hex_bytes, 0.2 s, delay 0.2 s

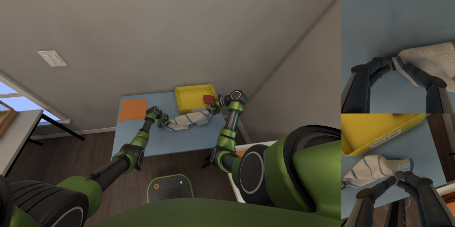R 310 703 486, -2 98 17, 98 6 -21, 0, tips 0 -12 143, 12 3 145, -12 2 146. L -61 897 476, -1 100 0, 98 2 20, 32, tips 0 25 145, 12 -23 146, -12 -24 147. Base. Head -8 56. Camera 1698, 0 83 56, 100 0 0

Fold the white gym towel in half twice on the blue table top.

800800800800800800FFF8008008008008008008008008007FE82C805800800800DA68007D87F8800812800800825800800800800800800
